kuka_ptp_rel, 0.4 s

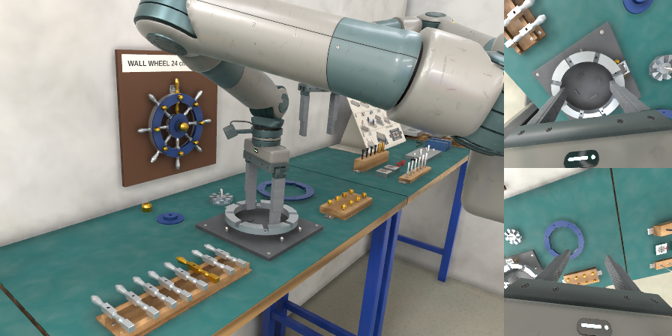R joints 111 35 -108 101 -74 82 -96, 608 -177 957, 0 0 -100, -36 -93 0, 87. L joints 108 34 -123 120 92 -64 151, 513 166 820, 0 1 -100, 94 -34 0, 106. Torso joints 619. Base. Camera -37 809 1186, 65 -71 -29, -73 -68 4

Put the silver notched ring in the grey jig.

L: PTP_REL {A1 0.01, A2 0.19, A3 0.05, A4 0.30, A5 -0.30, A6 0.13, A7 0.63}
L: GRIP(128.0)
